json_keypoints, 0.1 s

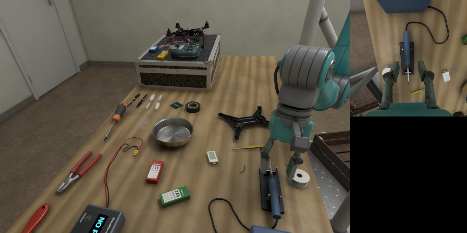R 736 370 92, 11 15 -98, 94 -35 5, 46. Camera 978 693 488, -4 -82 -56, -99 10 -7
{"arm": {"points": [722.7, 351.7, 209.7, 704.8, 381.2, 90.2, 766.5, 358.3, 93.5]}}

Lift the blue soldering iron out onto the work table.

{"arm": {"points": [722.6, 351.9, 208.5, 704.7, 381.3, 88.9, 766.5, 358.4, 92.2]}}
